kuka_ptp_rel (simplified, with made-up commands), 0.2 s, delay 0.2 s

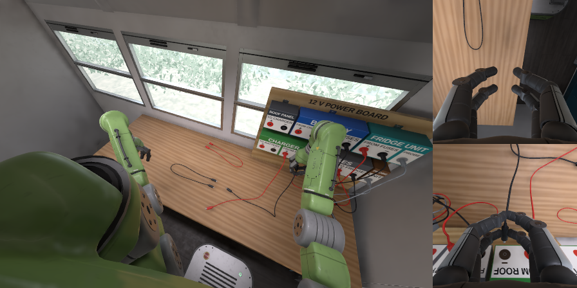R joints -3 13 50 54 113 156 24, 580 -171 219, 2 0 -100, -3 100 -1, 0, tips 18 -1 147, 18 8 147, -18 10 145, -18 -11 145. L joints 53 -18 85 49 65 -154 13, 326 526 222, 0 0 -100, -100 -2 0, 26, tips 18 21 147, 18 -21 147, -18 -21 147, -18 21 147. Torso joints 746. Base. Camera 105 32 828, 59 26 -76, 40 -92 0

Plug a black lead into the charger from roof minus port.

R: PTP_REL {A1 0.01, A2 0.32, A3 -0.39, A4 0.01, A5 0.27, A6 -0.20, A7 0.24}
L: GRIP(25.7)
